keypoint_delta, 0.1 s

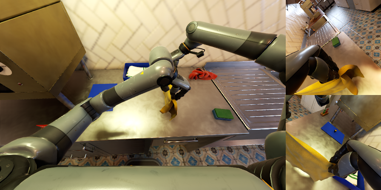R 155 372 472, 1 100 -1, -100 1 -2, 0, tips 16 37 124, 24 51 125, 6 49 124, -14 43 56. L 162 371 282, 0 100 0, -100 0 -9, 0, tips 16 -34 125, 24 -48 124, 6 -47 124, -14 -43 56. Base. Head 0 52. Camera 1466, 0 78 62, 100 0 0

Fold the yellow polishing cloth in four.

R487529501507500500507501500t505533484i499482492m500486491r500500500 L487531498507501500507500500t505463482i499517492m500514491r500501500 B500500500
